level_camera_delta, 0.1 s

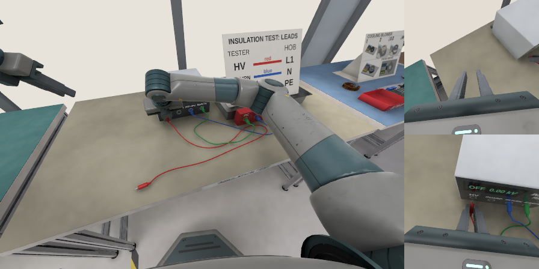R -160 404 484, -15 85 50, 96 0 30, 13. L -489 251 441, 5 83 56, 100 0 -9, 30. Base. Camera 453, 0 73 68, 100 0 0

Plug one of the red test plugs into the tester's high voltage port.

R498500507500500500487 L500500500 B500500500
